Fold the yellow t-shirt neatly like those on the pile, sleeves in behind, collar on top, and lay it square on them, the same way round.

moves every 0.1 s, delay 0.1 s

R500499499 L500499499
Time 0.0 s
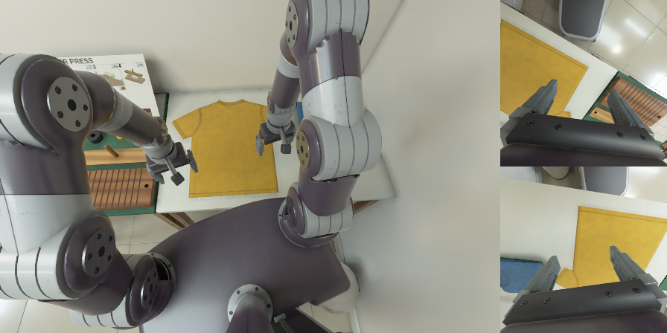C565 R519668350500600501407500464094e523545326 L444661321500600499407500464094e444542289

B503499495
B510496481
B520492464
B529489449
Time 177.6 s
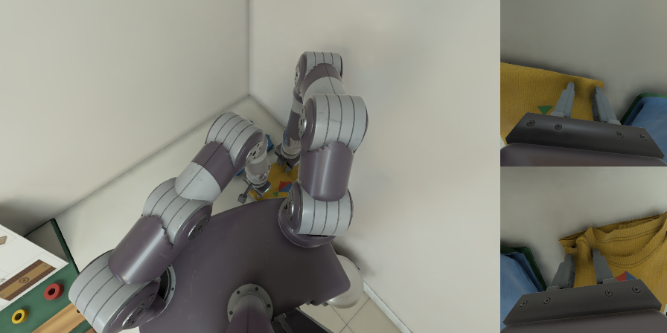C565 R535714354498600502567503426035e535588347 L504715325500600500430500571034e492591308

hold
L499503498
hold
R500502499500500499494 L499503498500500500494
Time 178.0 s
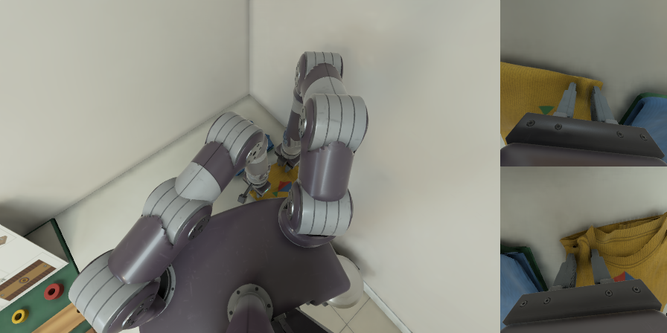C565 R535714354498600502567503426030e535588347 L504715325500600501430499571029e492591308

hold
R500502498499500500494 L499502498500500500494
hold
L499503499
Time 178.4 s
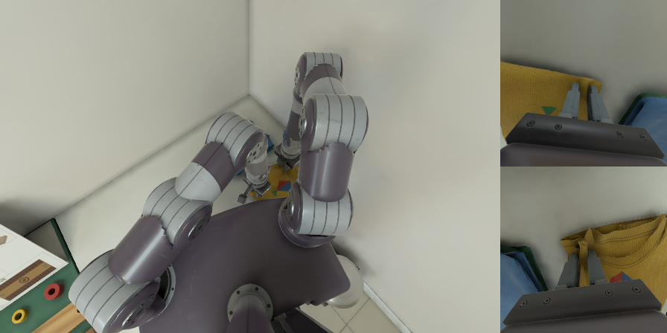C565 R535714354498600502567503426020e535588347 L504715325500600501430499571020e492591308

hold
R500502498500500499493 L499503498499500500493
hold
R500502499500500500493 L499502498500500500493
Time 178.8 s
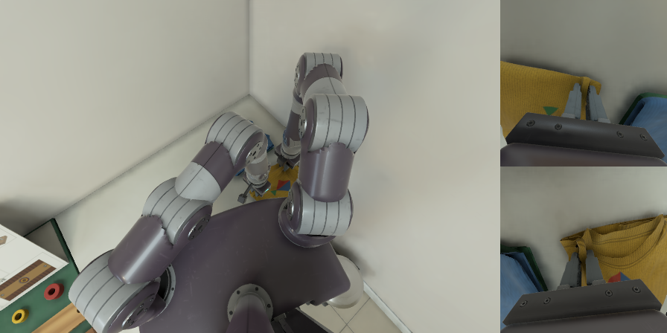C565 R535714354499600502567502426014e535588346 L504715325500600500430500571014e492591309

R500502499500500500493 L499502498500500500493
R500503499499500500495 L499503498
R499502499499500500495
hold
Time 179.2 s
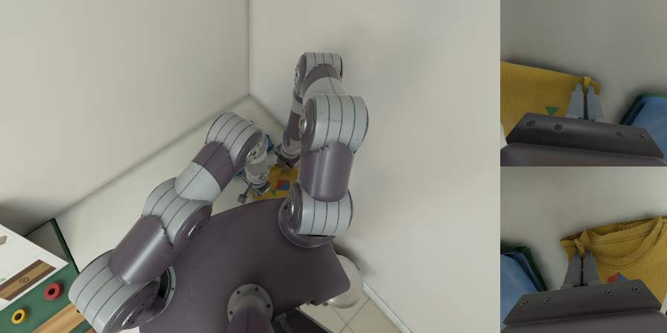C565 R535714354498600501567502426008e535588347 L504715325500600500430500571008e492591308

R500502499
hold
hold
hold
hold
hold
hold
hold
hold
hold
R500503499
hold
R500502499
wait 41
R500501499
R499500499 L499501499
R499498499 L498499499
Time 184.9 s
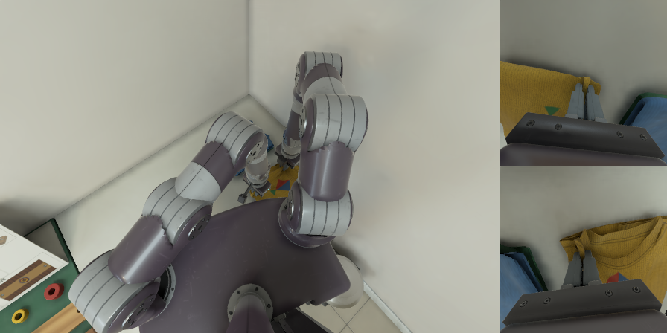C565 R535714354498600501567502426008e535587347 L504715325500600500430500571008e491591308

R499495500 L498496499
R499492500500501499500 L498493499
R499490500 L498491499
R499488500 L499489499
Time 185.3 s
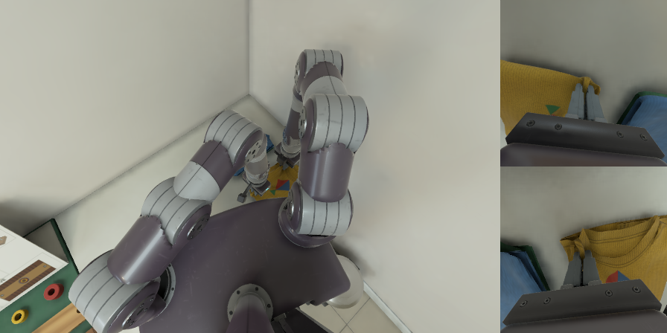C565 R534712354499600501567502426007e534585345 L504713325500600500430500571008e491588308

R499488499 L499489499
R499489499499500499500 L499489499
R499490500 L499490500
R499491499 L499490500
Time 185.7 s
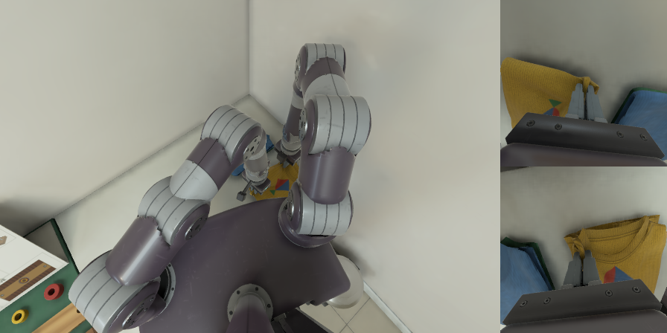C565 R534707354500600501567501426007e533580344 L504708325500600500430500571007e490584307

R499492499 L498492499
R499494499 L499494499
hold
R500499499
